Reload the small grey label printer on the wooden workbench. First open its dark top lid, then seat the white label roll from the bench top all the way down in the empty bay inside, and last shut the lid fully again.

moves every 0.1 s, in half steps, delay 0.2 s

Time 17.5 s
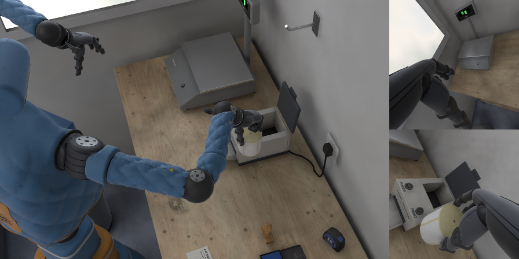C550 R530850538512599489572499569050t517503624i528592625m506545563r486543556e482795448 L394789569500600500450500413096t517513622i529394623m506393625r482393621e315739590

R549500589
R546498583
R536496564
R524494541
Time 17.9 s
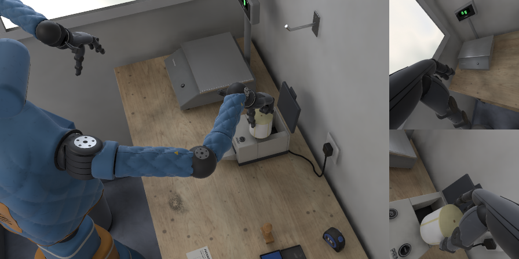C550 R540851557512599489572499570050t517503624i528592625m506545563r486543556e483800472 L394789569500600500450500413096t517513622i529394623m506393625r482393621e315739590

R512492517
hold
hold
hold
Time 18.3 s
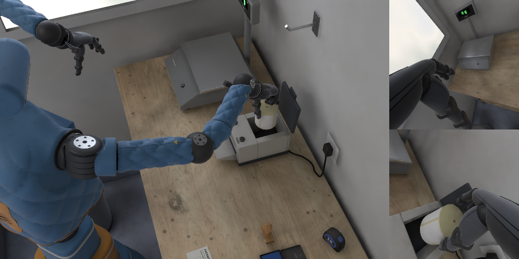C550 R543851561513599489572498570050t517503624i528592625m506545563r486543556e482801480 L394789569500600500450500413096t517513622i529394623m506393625r482393621e315739590

R498514500
R498536500
R498558498
R500570498
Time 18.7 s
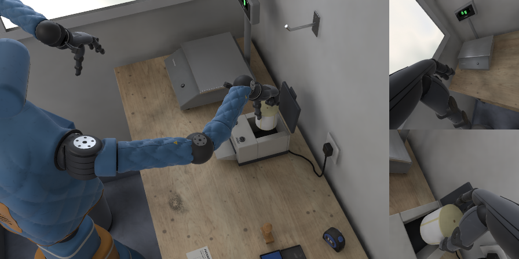C550 R543856561513599489572498569050t517503624i528592625m506545563r486543556e482802480 L394789569500600500450500413096t517513622i529394623m506393625r482393621e315739590

R498576498500498498500
R498568500
R496550500e491518525
R496532500
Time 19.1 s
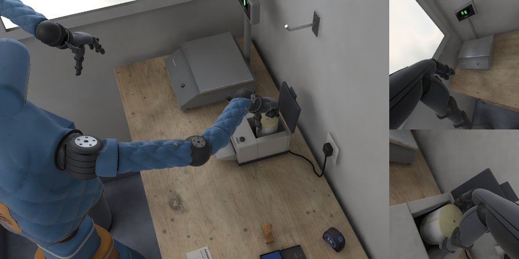C550 R544874561514598489571497570050t517503624i528592625m506545563r486543556e479809483 L394789569500600500450500413096t517513622i529394623m506393625r482393621e315739590

R496522498
R496520498t501516500i499485500
R496508498500500500500t500505500i499495500
Rt500499500i500501500
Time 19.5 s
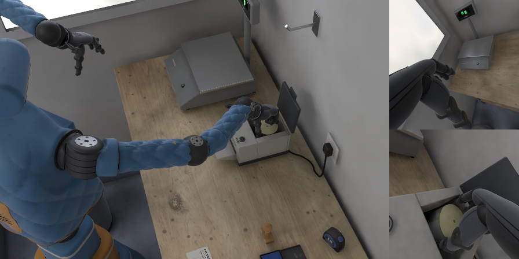C550 R544879561514598490571497570050t517502624i528592625m506545563r486543556e478812486 L394789569500600500450500413096t517513622i529394623m506393625r482393621e315739590

Ri500501500
Rt501498500i500501500
Rt501498500i500502500
Rt500493500i500505500m500499502r500499502
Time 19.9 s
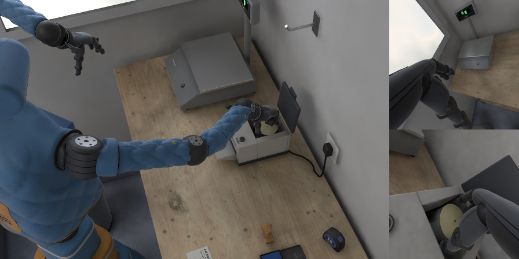C550 R544880561514598490571497570053t517501624i528595625m506545563r486543556e478812486 L394789569500600500450500413096t517513622i529394623m506393625r482393621e315739590

Rt500492500i501507500m500499506r500499505
R496496500i500504500m500498507r500499505
Rt500497499m500499507r500499505
Rm500500506r500499505
Rr500499504
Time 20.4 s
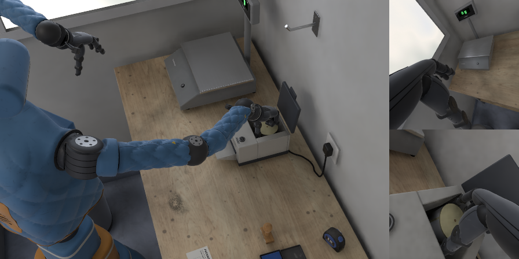C550 R544880561514598489571497570064t517492623i529602625m506543571r487542562e478812486 L394789569500600500450500413096t517513622i529394623m506393625r482393621e315739590

Rr500499503
Rm500500501
hold
hold
hold
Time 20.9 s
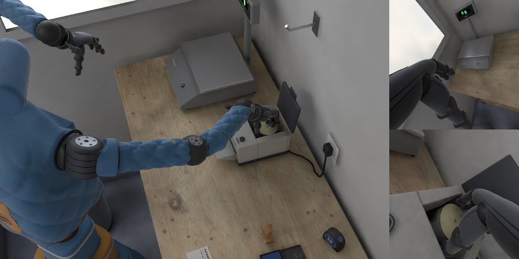C550 R544880561514598490571497570065t517491623i529602625m506544575r487540566e478812486 L394789569500600500450500413096t517513622i529394623m506393625r482393621e315739590

hold
R494494497
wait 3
R496476500
R496452500
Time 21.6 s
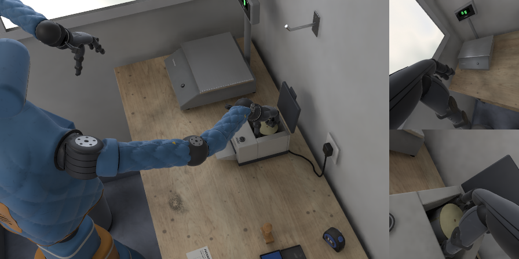C550 R544880560514598490571497570065t517491623i529602625m506544575r487540566e478812486 L394789569500600500450500413096t517513622i529394623m506393625r482393621e315739590

R498428498
R496412496
R500398496501502492500
R503396492500504484500
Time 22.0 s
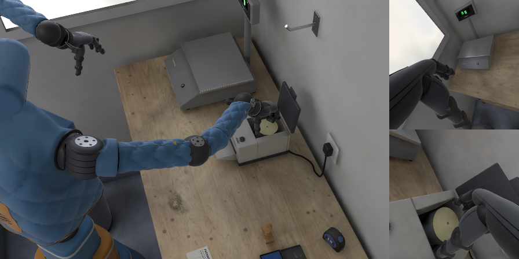C550 R544869560514598490571497570065t517491623i529602625m506544575r487540566e480806482 L394789569500600500450500413096t517513622i529394623m506393625r482393621e315739590

R505394486500504478500
R512394485501506474500e510462477
R523400488501506472500
R537416494501506472500
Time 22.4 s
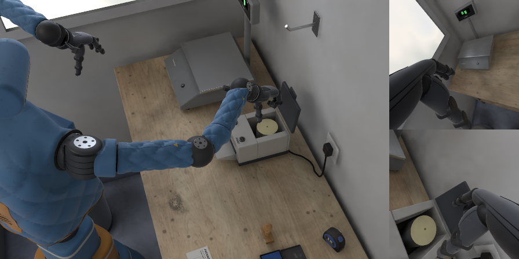C550 R546846559527596490572487568065t517491623i529602625m506544575r487540566e483799475 L394789569500600500450500413096t517513622i529394623m506393625r482393621e315739590

R560462506500504478500
R575508516501500486500
R545544511501500492500
R498558498
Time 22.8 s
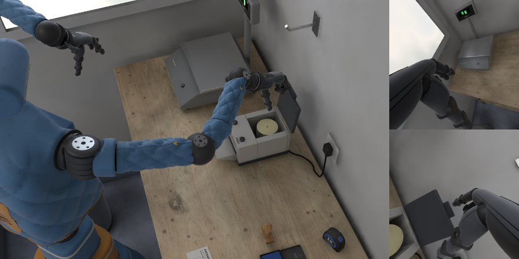C550 R558834559543590489571474565065t517491623i529602625m506544575r487540566e482797480 L394789568500600500450500413096t517513622i529394623m506393625r482393621e315739590

R451534487
R418502478
R404494474499500508500
R402502474496500518500i500498500 L496498500
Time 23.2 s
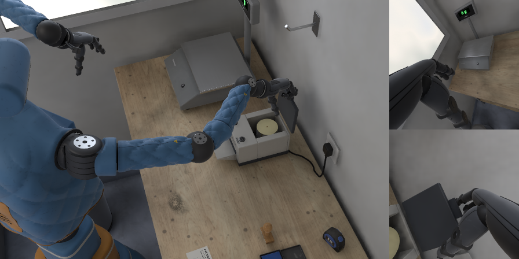C550 R553842557545589490570472565065t517491623i529602625m506544575r487540566e483800474 L394789568500600500450500413096t517513622i529394623m506393625r482393621e315739590

R406518478494500521500e503490470
R410534479494500523500i500499500
R418548480493500525500
R426562480493500525500
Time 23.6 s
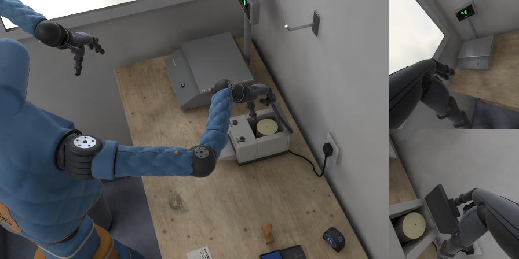C550 R533846552533593487573483566065t517491623i529601625m506544575r487540566e484799465 L394789569500600500450500413096t517513622i529394623m506393625r482393621e315739590

R441568484494500519500
R457566490i500501500
R472550495
R486532497500500502500
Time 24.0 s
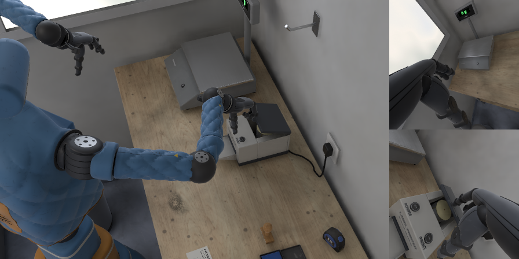C550 R521859549521596483575495566065t517491623i529601625m506544575r487540566e483803462 L394789568500600500450500413096t517513622i529394623m506393625r482393621e315739590

R494516497i500499500
R498508500
R498502500
R498500498
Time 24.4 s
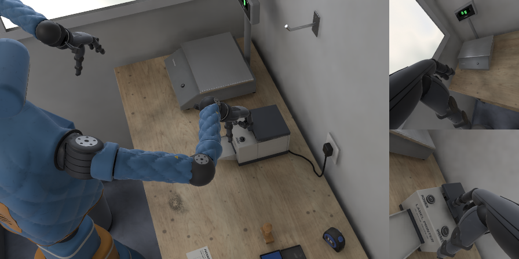C550 R519866548520597483575496566065t517491623i529601625m506544575r487540566e483805463 L394789568500600500450500413096t517513622i529394623m506393625r482393621e315739590

R498500498
R498500498
R496500500
R496500500
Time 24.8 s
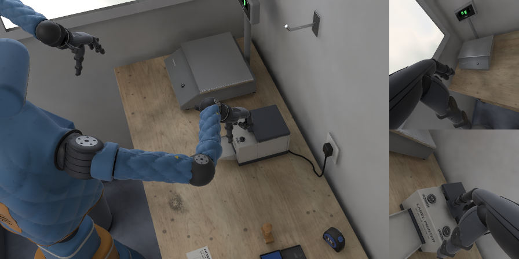C550 R519867548520597483575496566065t517491623i529601625m506544575r487540566e482805463 L394789569500600500450500413096t517513622i529394623m506393625r482393621e315739590

R496500500
R496500500
hold
hold
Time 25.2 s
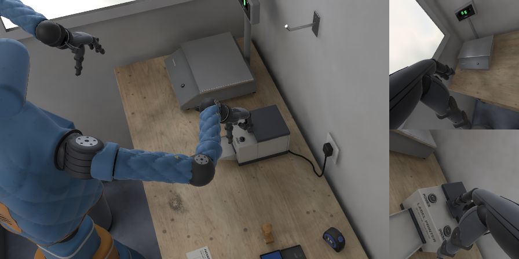C550 R519868548520597483575496566065t517491623i529601625m506544575r487540566e482805463 L394789569500600500450500413096t517513622i529394623m506393625r482393621e315739590

R494480497t500498500i500503500
R488460497500498498500t500496499i501505499
R475438493501500492500
R457424490503500486500i500501500
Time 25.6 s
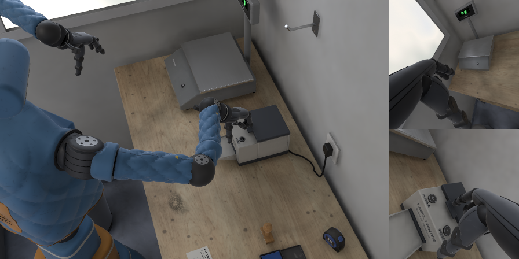C550 R518863548521596484575495567069t517488622i529605624m506544575r487540566e483804462 L394789569500600500450500413096t517513622i529394623m506393625r482393621e315739590

R443422486506500481500
R435432483506500479500e502480482
R445448486504500480500
R461462490501500486500
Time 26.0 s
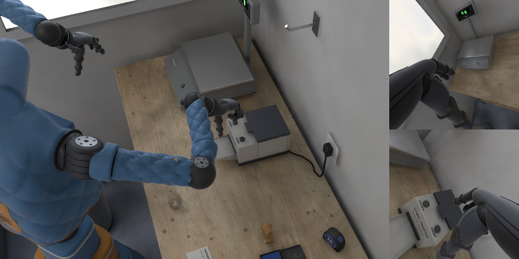C550 R508849545533594487573483566071t517487622i529605624m506544575r487540566e483800457 L394789568500600500450500413096t517513622i529394623m506393625r482393621e315739590

R479480494501500494500
hold
hold
hold
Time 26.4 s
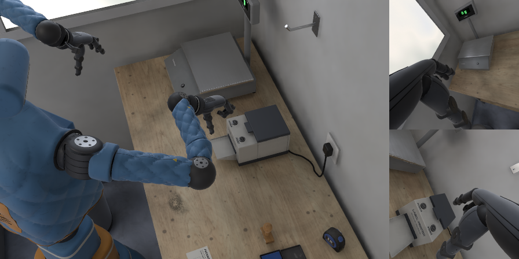C550 R503844544539591489572478566071t517487622i529605624m506544575r487540566e483799456 L394789569500600500450500413096t517513622i529394623m506393625r482393621e315739590

hold
hold
hold
R496498502
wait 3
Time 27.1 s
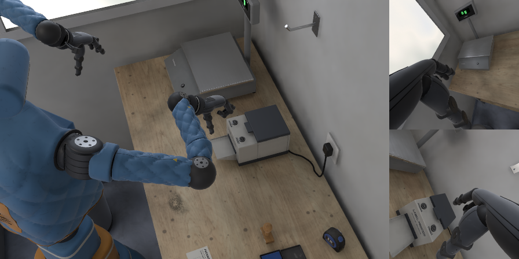C550 R503844544539592489572478566071t517487622i529605624m506544575r487540566e483799456 L394789569500600500450500413096t517513622i529394623m506393625r482393621e315739590

hold
hold
hold
hold
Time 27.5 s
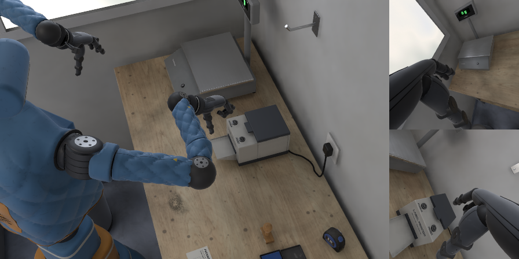C550 R503844544539592489572478566071t517487622i529605624m506544575r487540566e483799456 L394789569500600500450500413096t517513622i529394623m506393625r482393621e315739590

hold
hold
hold
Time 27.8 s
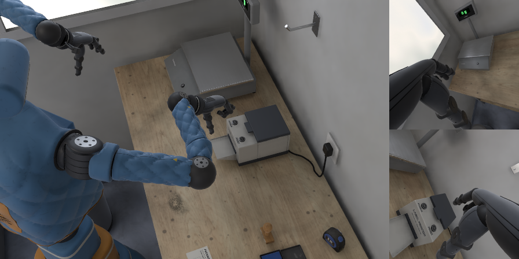C550 R503844544539592488572478566071t517487622i529605624m506544575r487540566e483799456 L394789569500600500450500413096t517513622i529394623m506393625r482393621e315739590

hold
hold
hold
hold
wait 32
done
